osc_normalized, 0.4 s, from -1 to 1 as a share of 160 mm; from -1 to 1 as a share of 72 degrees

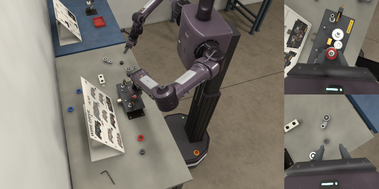R 408 -416 121, 41 -15 -90, -35 -94 0, 50. L 424 13 101, 14 -33 -93, -93 -38 0, 38. Base. Camera 551 924 1224, -12 -62 -77, -98 20 0

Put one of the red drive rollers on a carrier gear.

[0.000, 0.000, 0.000, 0.000, 0.000, 0.000, 0.09, -0.002, 0.003, -0.058, 0.000, 0.000, 0.000, 0.04, 0.000, 0.000, 0.000]
